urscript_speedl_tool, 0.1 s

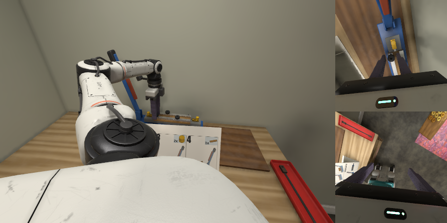R 372 102 -94, 0 100 0, 18 0 -98, 128. L -63 443 674, 0 100 0, 28 0 96, 40. Base. Head 80 32. Camera 562, 0 53 85, 100 0 0

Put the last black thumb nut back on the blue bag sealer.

speedl(in_tool([0.000, 0.000, 0.000, 0.00, 0.00, 0.00]), a=5) # right
rq_move(0) # right
speedl(in_tool([-0.001, -0.008, -0.120, 0.00, 0.00, -0.26]), a=5) # left
rq_move(175) # left
set_base([0.000, 0.000, 0.00])
set_head([0.00, 0.00])
